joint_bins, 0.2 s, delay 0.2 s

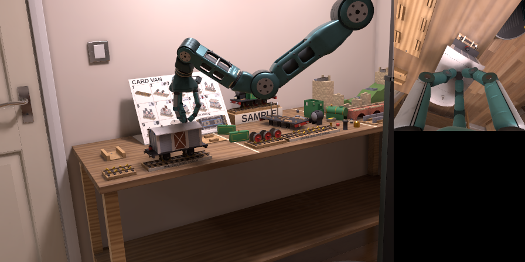R joints -3 47 78 -36 -102 -132, 623 -36 155, 0 0 -100, -50 87 0, 14, tips 0 -16 152, 13 7 152, -14 8 152. Torso joints 633. Base. Camera 435 1319 436, 11 -97 -24, -99 -10 -7

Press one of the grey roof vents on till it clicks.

128 128 128 128 128 128 38 128 127 128 130 129 129 127 129 129 128 128 128 128
